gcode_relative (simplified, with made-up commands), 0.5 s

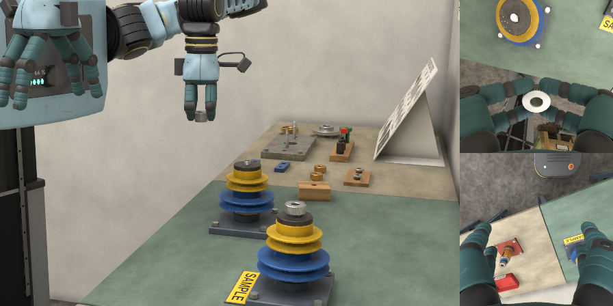R 355 -207 1172, 0 0 -100, 0 100 0, 112, tips 19 -66 131, 19 66 131, -19 66 131, -19 -66 131. L 335 156 1072, 0 0 -100, 57 -82 1, 4, tips 19 10 108, 19 -10 108, -19 -11 108, -19 11 108. Base. Camera 1060 -793 1302, -55 80 -23, 82 57 1

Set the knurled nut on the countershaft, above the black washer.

T1 G91 G1 X-0.2 Y0.3 Z0.1
T2 G91 G1 X23.4 Y36.2 Z37.0 A-0.4 B-0.2 C53.4 S0.0
